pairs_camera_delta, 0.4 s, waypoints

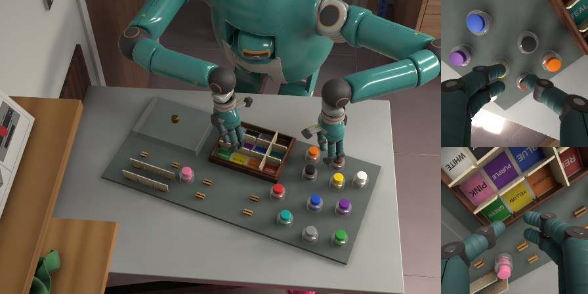R 26 -13 1875, 9 67 74, 58 56 -59, 21, tips 0 -20 146, 12 18 146, -12 18 146. L 285 13 1787, 3 61 79, -37 -73 58, 22, tips 0 20 145, 12 -19 147, -12 -19 147. Base. Camera 1577, -3 -61 -79

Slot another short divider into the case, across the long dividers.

R: position x=-116 y=+16 z=-7 rotation rx=+1.7 ry=+17.0 rz=+22.8 thumb thumb_x=+0 thumb_y=+0 thumb_z=+0 index index_x=+0 index_y=+0 index_z=+0 middle middle_x=+0 middle_y=+0 middle_z=+0 | L: position x=+0 y=+0 z=+0 grip=+1 thumb thumb_x=+0 thumb_y=+0 thumb_z=+0 index index_x=+0 index_y=-1 index_z=+0 middle middle_x=+0 middle_y=-1 middle_z=+0 | base forward=+0 left=+0 turn_left=+0.0
